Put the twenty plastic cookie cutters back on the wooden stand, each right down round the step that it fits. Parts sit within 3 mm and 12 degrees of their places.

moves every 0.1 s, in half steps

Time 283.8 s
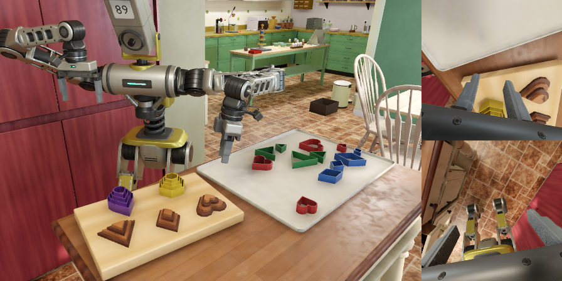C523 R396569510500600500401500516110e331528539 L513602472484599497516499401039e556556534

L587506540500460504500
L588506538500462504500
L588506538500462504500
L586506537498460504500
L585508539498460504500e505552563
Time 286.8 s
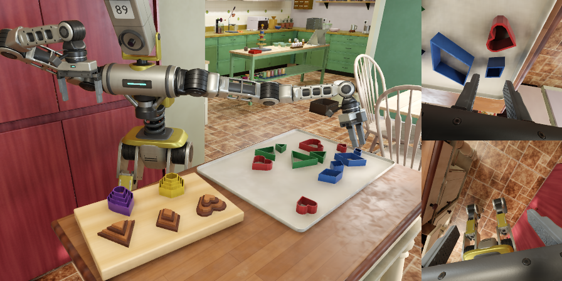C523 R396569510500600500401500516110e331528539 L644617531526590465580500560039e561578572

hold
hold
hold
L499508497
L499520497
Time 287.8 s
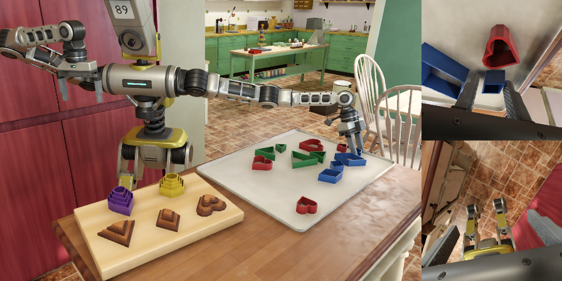C523 R396569510500600500401500516110e331528539 L644626531527590465580500560039e561582571

hold
L500500500
L501500498500500500484
hold
L500500500
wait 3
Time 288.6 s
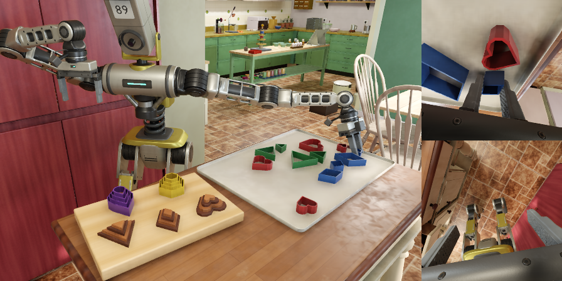C523 R396569510500600500401500516110e331528539 L644626531527590465580500560026e561582571

L500490500
L500478500
L498460499500502500500
L493448497500506500500
L482452487500518500500
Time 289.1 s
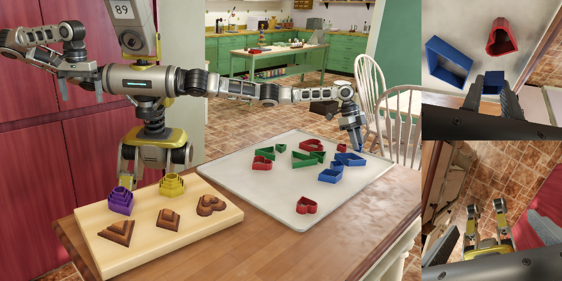C523 R396569510500600500401500516110e331528539 L644620531526590465580500560026e561579572

L470464479500530500500
L461476475500538500500
L459484474500540500500
L459490474500540500500
L459492474500540500500
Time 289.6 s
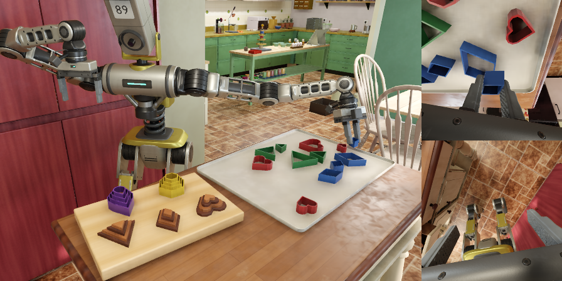C523 R396569510500600500401500516110e331528539 L634612524514590458595499530026e561579573

L459494474499540502500
L458496473499540502500
L458496473500540500500
L459498474502540501500
L459498474502540501500
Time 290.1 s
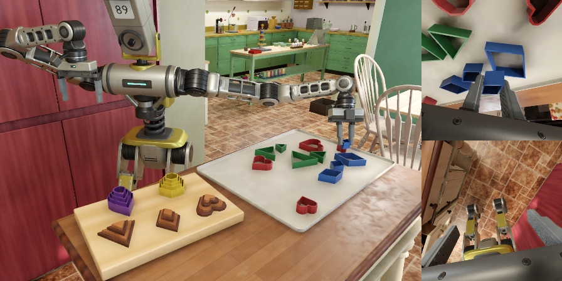C523 R396569510500600500401500516110e331528539 L623611517497590456600500493026e561579571

L460498472500540500500
L459496474499540502500
L459496474499540502500
L458496473500540500500
L458498473500540500500
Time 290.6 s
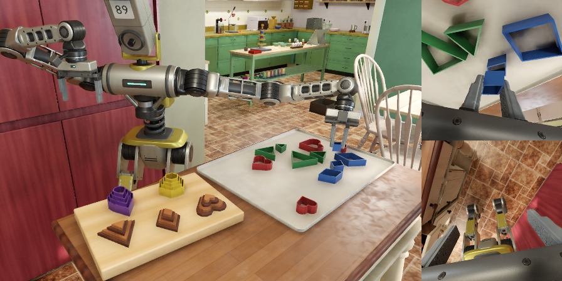C523 R396569510500600500401500516110e331528539 L612610510482590461590500457026e562577568

L459498474500540500500
L460496472500540500500
L459496474500540500500
L459496474499540502500
L459498474499540502500
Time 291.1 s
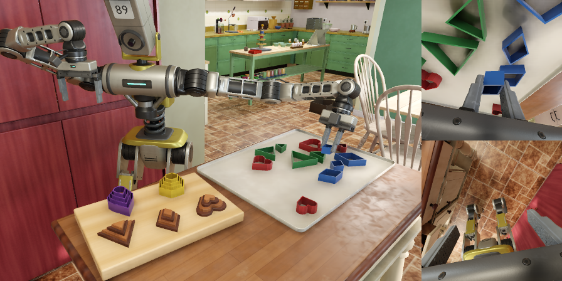C523 R396569510500600500401500516110e331528539 L601610503468590470569500427026e562574562

L459498474500540500500
L459498474500538500500
L459496474500538500500
L459496474500540500500
L459496474500540500500
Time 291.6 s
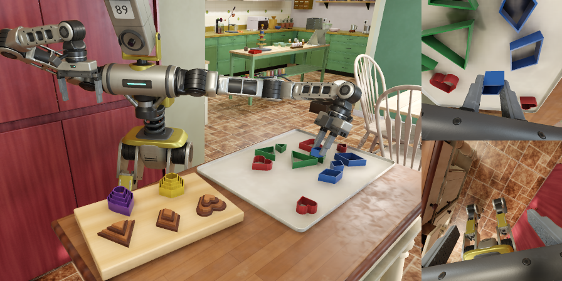C523 R396569510500600500401500516110e331528539 L590609496460590483538500407026e562570555

L459498474500540500500
L459498474500540500500
L459496474500540500500
L459496474500540500500
L458496471499540502500
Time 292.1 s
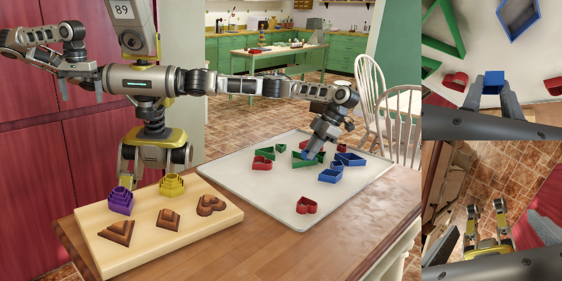C523 R396569510500600500401500516110e331528539 L581608489457590498505500400026e561565547

L460498472499538502500
L459498474500538500500
L459496474500540500500e484480464
L459496474500540500500e484478459
L460496472500540500500
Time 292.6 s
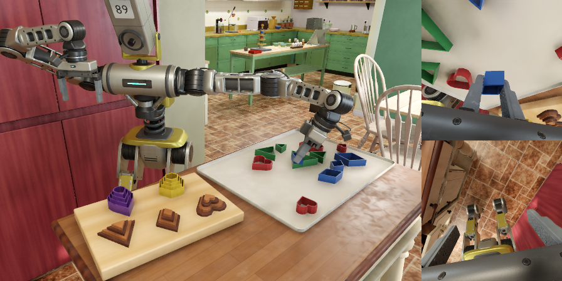C523 R396569510500600500401500516110e331528539 L570607482458590514469500405026e557560536

L459498474500540500500
L459498474500540500500
L459498474500540500500
L458496473500538500500
L458496473500538500500
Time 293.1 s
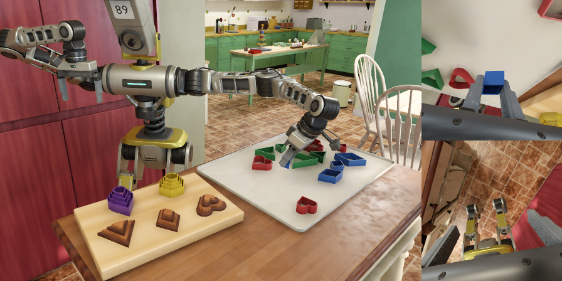C523 R396569510500600500401500516110e331528539 L558607474467590529434500425026e552557526

L459496474500540500500
L459498474500540500500
L460498472500540500500
L460498472500540500500
L459496474500540500500e467486466
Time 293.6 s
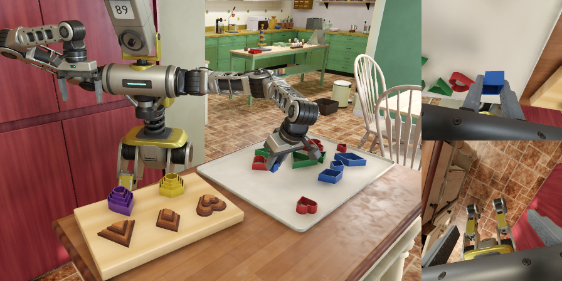C523 R396569510500600500401500516110e331528539 L548606467479590538413500451026e544555516

L459496474500540500500
L459496474500538500500
L459498474500538500500
L459498474500540500500
L459498474500540500500
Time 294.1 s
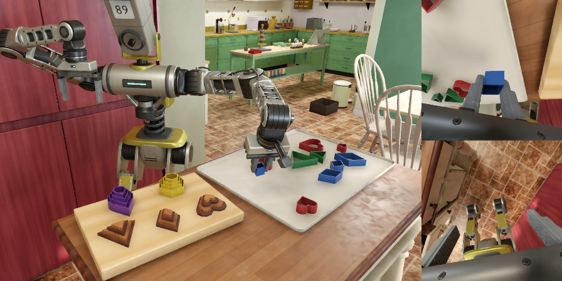C523 R396569510500600500401500516110e331528539 L536605460496590544401500490026e535553508

L459498474500540500500
L459498474500540500500
L459496474499540502500
L459496474500538500500
L458498473500540500500
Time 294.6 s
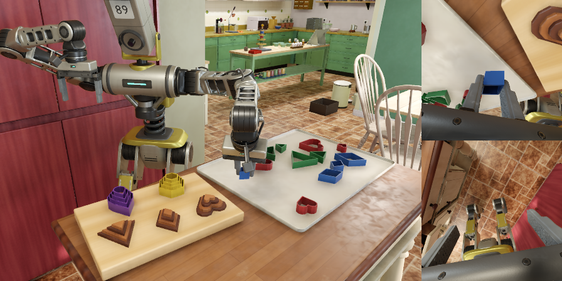C523 R396569510500600500401500516110e331528539 L525605453511590543403500526026e525553501

L458498471500540500500e458490482
L460498472500540500500
L459496474498540499500
L459498474500540500500
L459496474499540502500
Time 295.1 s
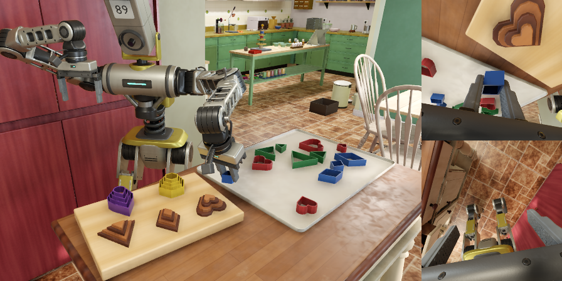C523 R396569510500600500401500516110e331528539 L515604446525590536418500557026e515551496

L459498474500538500500
L459498474500540500500
L460498472500540500500
L458498473500540500500
L458498473498540499500
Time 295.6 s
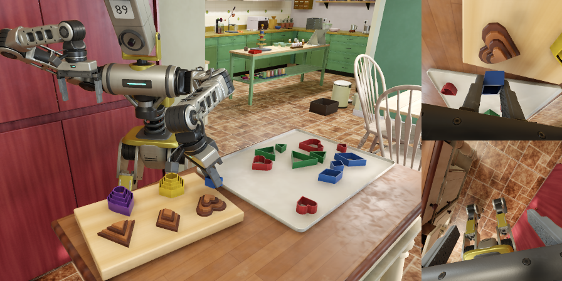C523 R396569510500600500401500516110e331528539 L503603438537590524447500585026e506551493

L459498474500540500500
L463496475499536502500e471490495
L477498484500522500500
hold
hold
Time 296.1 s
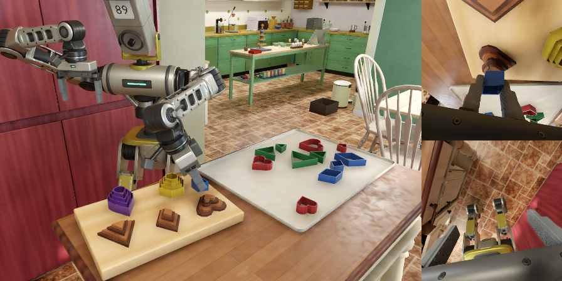C523 R396569510500600500401500516110e331528539 L496603433542590514470500595026e500550493

L502500501499500502500
L500500500
L500500500500500500500
hold
L496500498500502500500
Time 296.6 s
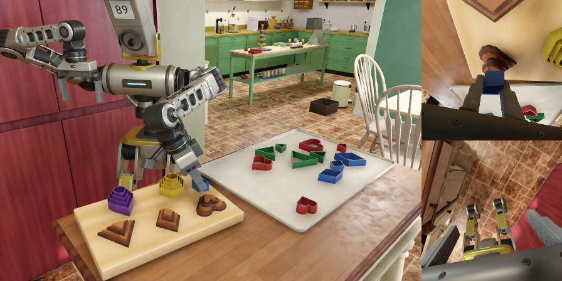C523 R396569510500600500401500516110e331528539 L496603433542590513470500595026e500549493

L483498489500516500500
L468498478500532500500
L459498474500540500500
L459498474500540500500
L459500474500540500500
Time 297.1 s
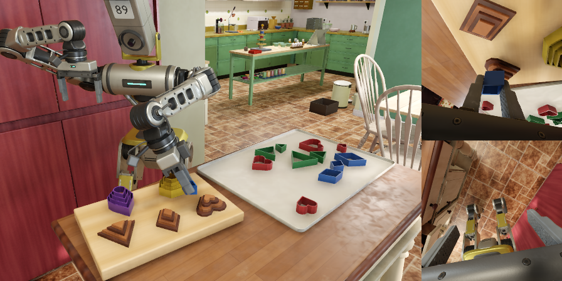C523 R396569510500600500401500516110e331528539 L488602428544590502496500600026e496550492

L460504472498540499500
L459508474498538499500
L461510475500536500500
L468512478500532500500
L475512483500526500500
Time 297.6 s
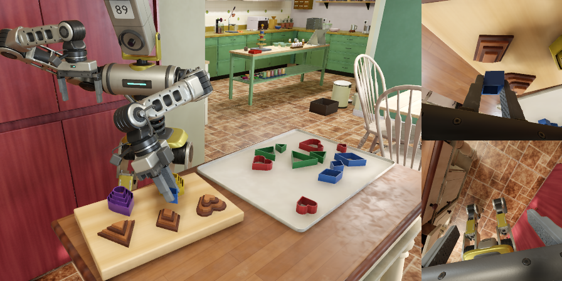C523 R396569510500600500401500516110e331528539 L478604421542590487529500596026e490551491

L483514489499516502500
L490514493499508502500
L498510499500504500500
L500504500
hold
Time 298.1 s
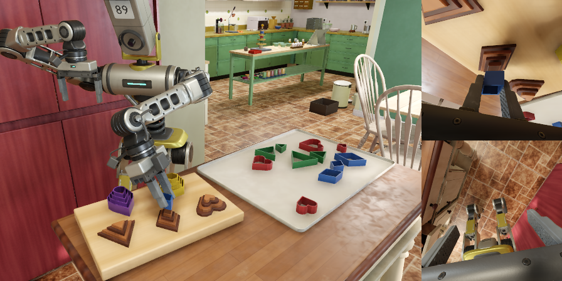C523 R396569510500600500401500516110e331528539 L476607420541590484538500593026e490552491

hold
L500512500e496500498
L501522498500498500500e496506500
L501522498e496510498
L500518500e501510498
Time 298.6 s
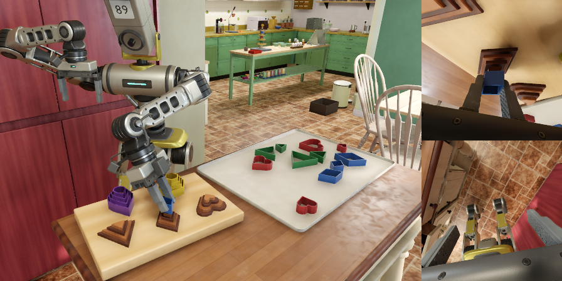C523 R396569510500600500401500516110e331528539 L476610420541590484537500593026e489553491

L500512500e504504502
L500512500
L500510500
L500506500500500500510
L500502500500500500506
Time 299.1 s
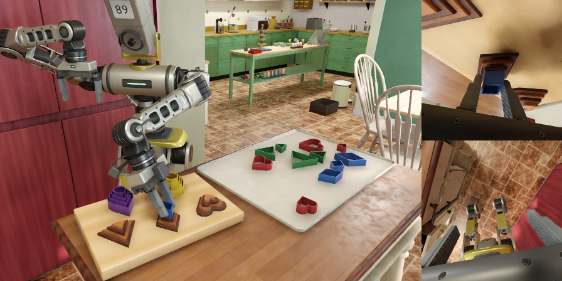C523 R396569510500600500401500516110e331528539 L476613420541590484537500593036e489555491

hold
hold
hold
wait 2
L500490500
L500478500
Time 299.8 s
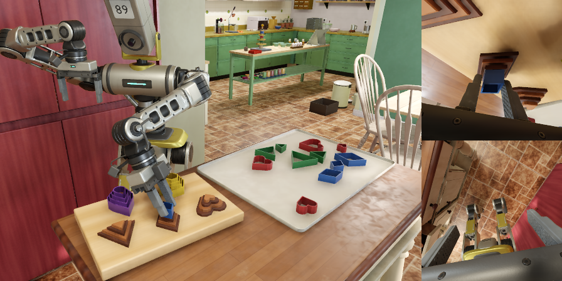C523 R396569510500600500401500516110e331528539 L476612420541590484537500593032e489555491

L500460500
L505446503
L525440517501498503500
L550448531501494503518
L576472546501490503500e592460522
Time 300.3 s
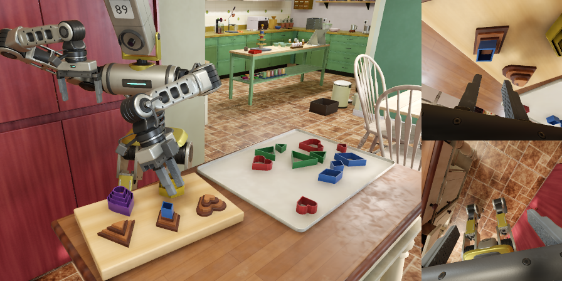C523 R396569510500600500401500516110e331528539 L483599424540590485534501594048e497547493

L591496555502488501500e604470533
L600510560501486503500e609484537
L600514560501486503500e603494543
L600514560501488503500
L597512560503488504500
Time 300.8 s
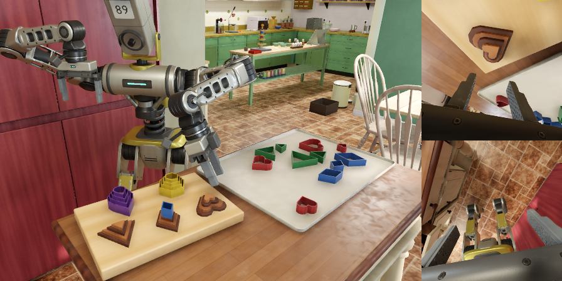C523 R396569510500600500401500516110e331528539 L509601440539591490523501597050e525543504

L597512560503486504500
L598512559502486501500
L600514560502486501500
L600514560501488503500e567522568
L600512560501488503500e563528573
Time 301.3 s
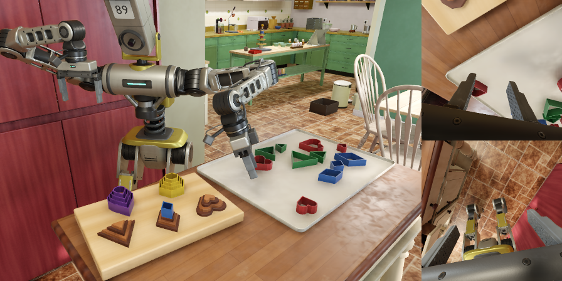C523 R396569510500600500401500516110e331528539 L535605456538592495511501599050e546548521

L597512560501488503500e556540572
L597514560501486503500e550550571
L598514559501486503500
L598512559502486501500
L598512559502488501500
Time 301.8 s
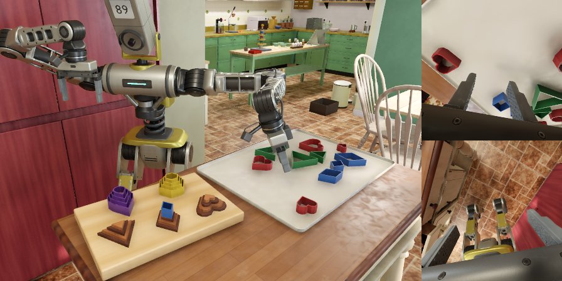C523 R396569510500600500401500516110e331528539 L561608472536593500499500600050e558560540

L598512559501488503500
L599512561499488502500
L598512559499486502500
L598512559501486503500
L598514559501488503500e501536538
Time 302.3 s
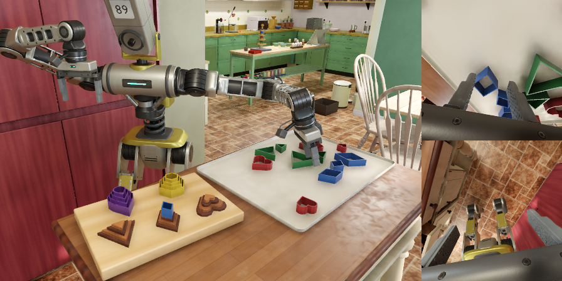C523 R396569510500600500401500516110e331528539 L588611488532595504487500599050e562571555

L597514560500488500500
L593514556500488500500
L588514552499488502500
L575516543499490502500
L559518535500492500500
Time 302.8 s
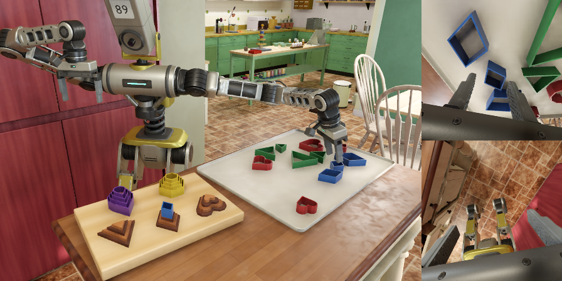C523 R396569510500600500401500516110e331528539 L610616502530595507477500597050e562576561

L538516523
L519512511
L507508503
L502502501500498500500
L500500500
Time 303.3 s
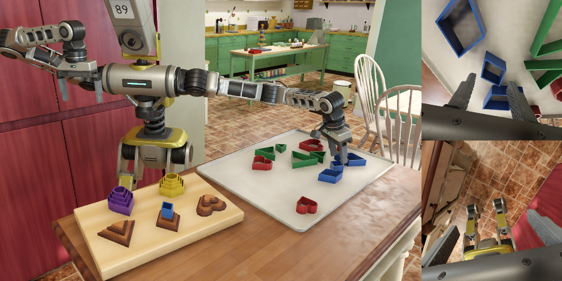C523 R396569510500600500401500516110e331528539 L614618504530595508476500597050e562576562

hold
hold
L498510499
L498520499
L500532500
L500536500e497510505
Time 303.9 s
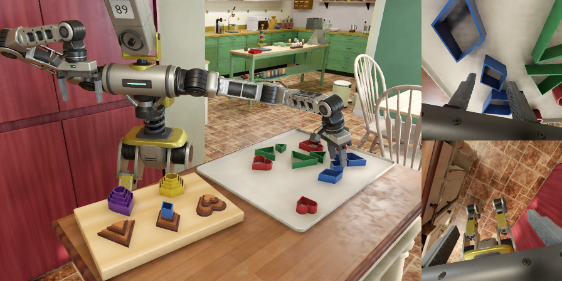C523 R396569510500600500401500516110e331528539 L614622504530595508476500597050e562576562

L500530500e497510505
L500520500e499506502
L500510500
hold
hold
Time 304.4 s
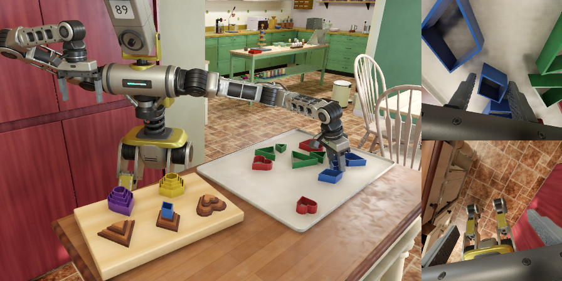C523 R396569510500600500401500516110e331528539 L614627504530595508475500597050e562578562

L500498500500500500484
hold
L500500500
hold
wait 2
L500490500
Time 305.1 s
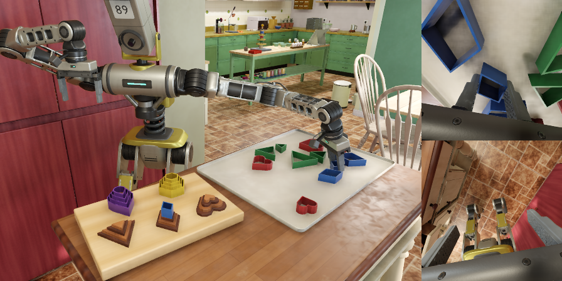C523 R396569510500600500401500516110e331528539 L614626504530595508475500597038e562578562

L498474499
L492452494500504500500
L479438488500508500500
L450442471500518500500
L421456453500530500500
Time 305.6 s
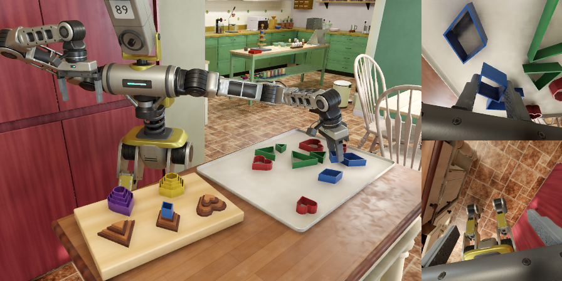C523 R396569510500600500401500516110e331528539 L609615501530595505482500598038e562576562

L405472443500536500500e500500491
L401482439500538500500e500496487
L401488439500538500500e501486480
L398492440501538503500e500484473
L398490440501538503500e500476469
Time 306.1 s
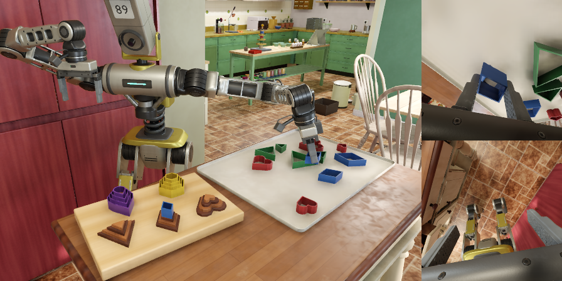C523 R396569510500600500401500516110e331528539 L583609485531595495516500599038e562574558

L399488438499538502500
L399490438500540500500
L400490440499540502500
L400490440499538502500
L400488440499538502500
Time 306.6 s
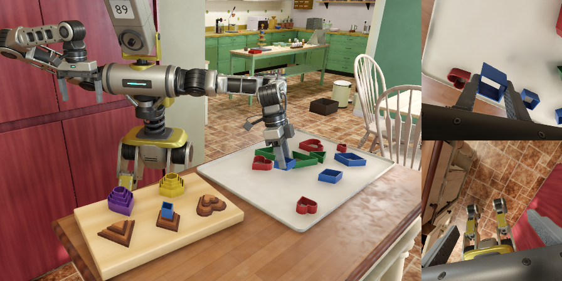C523 R396569510500600500401500516110e331528539 L556607469527595485550500587038e561564546

L399488438500538500500
L399488438500538500500
L399490438500538500500e465452434
L398488440499540502500e462456437
L400486440499540502500e455460436
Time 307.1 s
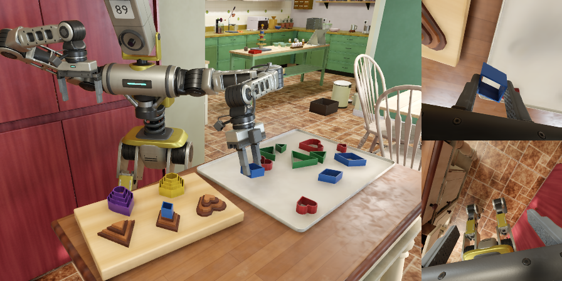C523 R396569510500600500401500516110e331528539 L529603452520595476577499564038e552552529

L398490440499538502500
L399490438500538500500
L399488438500538500500
L401488439500538500500
L400488440497540501500e432488443
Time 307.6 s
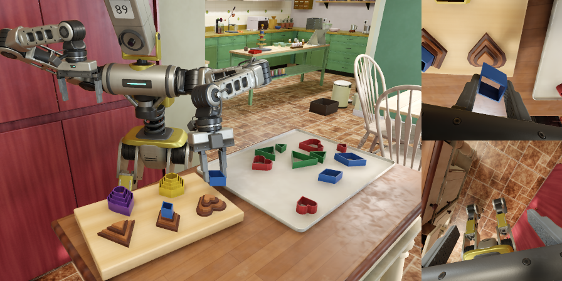C523 R396569510500600500401500516110e331528539 L502601436511595472594499533038e537546511

L398490440499540502500e426490446
L400494440499538502500e421496448
L413504447500534500500
L428512456498528499500
L454518471497518501500
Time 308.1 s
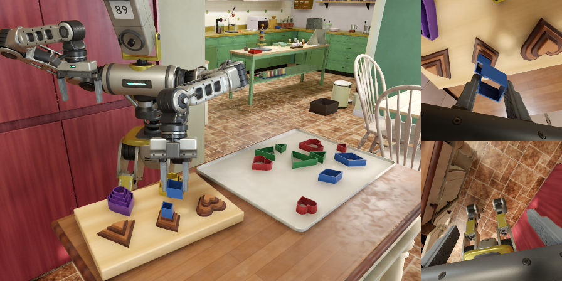C523 R396569510500600500401500516110e331528539 L478601422501595470600499501038e517546499

L476518486499508502500
L494512495
L498504499500500500500
hold
hold
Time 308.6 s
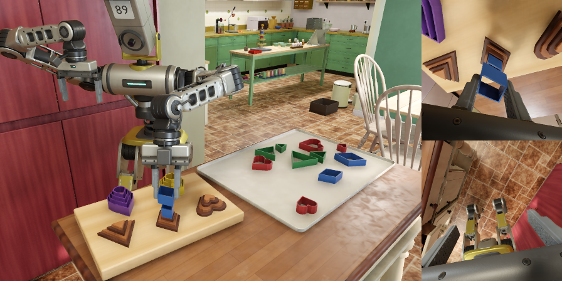C523 R396569510500600500401500516110e331528539 L475603420499595470600500497038e515548497

hold
hold
L503512499
L503524499
L503530499498500499500
L500532500
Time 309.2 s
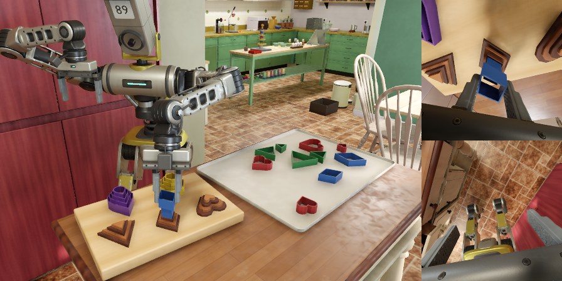C523 R396569510500600500401500516110e331528539 L475607420499595469600500497038e515550497

L500532500
L500532500
L502528501
L500522500e498502499
L500512500
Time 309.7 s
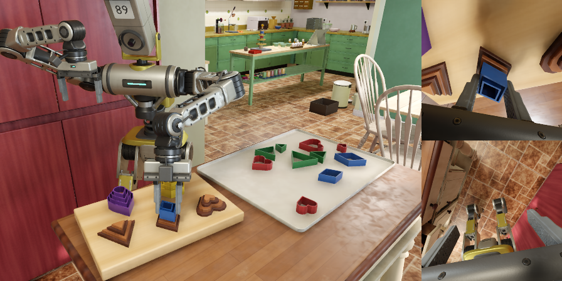C523 R396569510500600500401500516110e331528539 L475615420499595469600500497038e515553496

L500506500500500500510
L500502500500500500507
hold
hold
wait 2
L500492500
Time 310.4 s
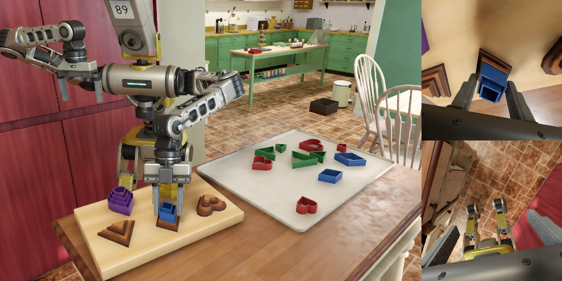C523 R396569510500600500401500516110e331528539 L475616420499595469600500497045e515553496

L500480500
L502460501
L511446505500498500500
L541452522502490501500
L572466539502480501518
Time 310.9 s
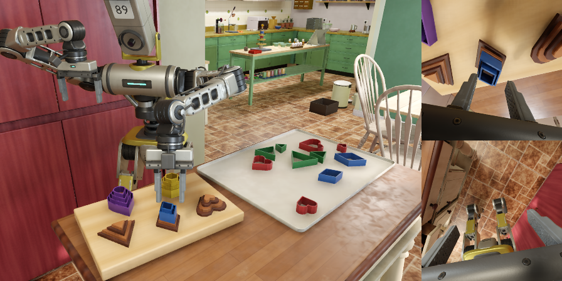C523 R396569510500600500401500516110e331528539 L477607420500595469600500498045e519549498

L596486549500474500500e578484549
L604500552500472500500e580492554
L604508555500472500500e579504558
L604510555501472498500e571512559
L604512555503474499500e567516564
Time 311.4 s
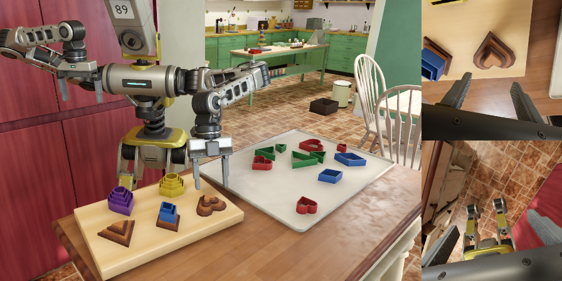C523 R396569510500600500401500516110e331528539 L502605434507595469598500522063e539548513

L603512554502474501500e561520563
L603510554500472500500
L604512555500472500500
L604512555501472498500
L605510553501472498500
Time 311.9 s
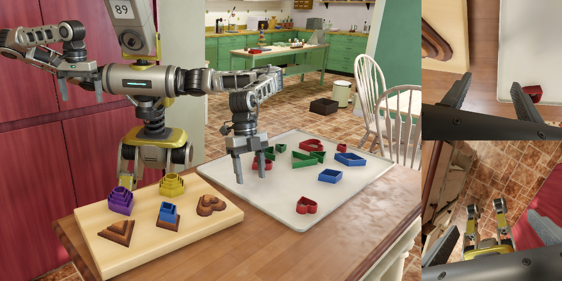C523 R396569510500600500401500516110e331528539 L533608450515595473588500548063e554556531

L604510552500472500500
L603512554502472501500
L604512555502472501500
L605510553501472498500
L604510552501472498500
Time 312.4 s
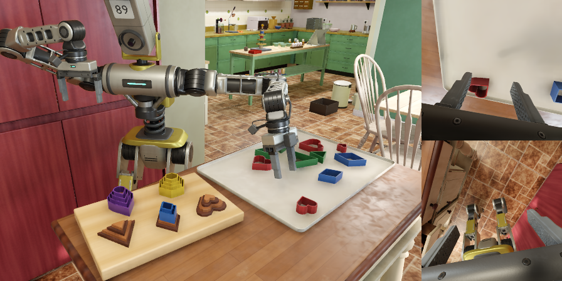C523 R396569510500600500401500516110e331528539 L558611463520595477574500567063e561566548

L603512554500472500500
L603510554500474500500e504532542
L604510555501474498500e502532532
L600512551501474498500
L594514550500474500500
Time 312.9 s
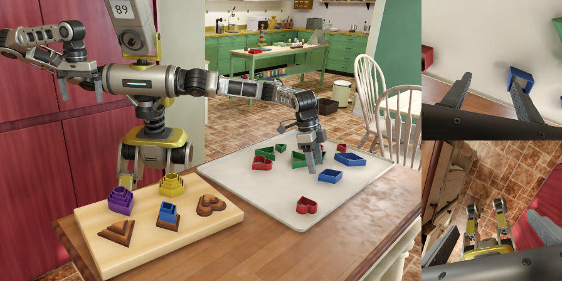C523 R396569510500600500401500516110e331528539 L588614479526595484553500585063e562573558

L577516542500478500500
L562516532501484498500
L540516519501490498500
L522514510500494500500
hold
